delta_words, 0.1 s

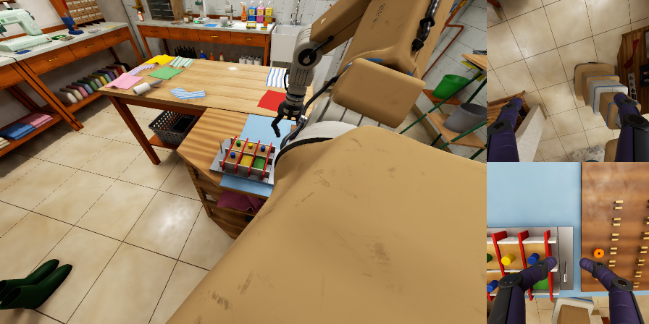R 165 430 495, -1 100 0, 94 1 -34, 32, tips 0 -24 146, 0 24 147. L -442 227 -210, 0 100 0, 50 0 87, 126, tips 0 75 146, 0 -74 147. Base. Head -60 50. Camera 567, 0 77 64, 100 0 0

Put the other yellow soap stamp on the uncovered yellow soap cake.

R right 59 near 11 cw 7 tipright 1 open 1i500500500 L right 0 tipaway 0 B500500500
